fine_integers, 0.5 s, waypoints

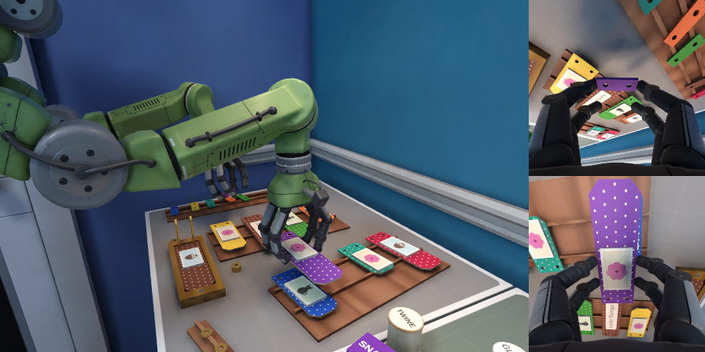R 426 -204 74, 1 0 -100, -100 6 -1, 53, tips 18 -34 146, 18 34 147, -18 34 146, -18 -34 146. L 441 106 90, 21 -27 -94, 81 59 1, 53, tips 18 34 146, 18 -34 147, -18 -31 146, -18 31 146. Base. Camera 127 -638 386, 46 83 -31, 87 -50 -5
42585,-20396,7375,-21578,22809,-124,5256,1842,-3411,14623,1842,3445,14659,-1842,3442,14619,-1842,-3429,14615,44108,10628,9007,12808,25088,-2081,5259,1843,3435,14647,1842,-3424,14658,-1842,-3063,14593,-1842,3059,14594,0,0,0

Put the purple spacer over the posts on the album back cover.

37559,-16646,9398,-20890,23428,26,3774,1842,-3135,14578,1842,3114,14566,-1842,3115,14565,-1842,-3120,14564,36076,5624,11057,17626,22448,-3056,3747,1843,3151,14646,1842,-3116,14668,-1842,-3128,14596,-1842,3125,14597,6,6,1
